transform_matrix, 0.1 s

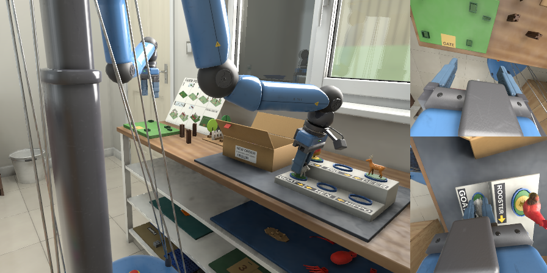R 430 -319 63, -1 26 -97, 100 1 0, 18. L 346 450 210, 0 0 -100, 0 -100 0, 94. Base. Camera -309 -744 372, 62 74 -26, 77 -64 3
right matrix: -0.009 1.000 -0.007 0.430 0.965 0.010 0.262 -0.319 0.262 -0.005 -0.965 0.063; gripper: 0.018
left matrix: 1.000 0.001 0.004 0.346 0.001 -1.000 0.002 0.450 0.004 -0.002 -1.000 0.210; gripper: 0.094
base: 0.000 0.000 0.000

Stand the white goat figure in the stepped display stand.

right matrix: -0.007 1.000 -0.007 0.430 0.966 0.009 0.260 -0.320 0.260 -0.005 -0.966 0.063; gripper: 0.030
left matrix: 1.000 0.001 0.004 0.346 0.001 -1.000 0.003 0.450 0.004 -0.003 -1.000 0.210
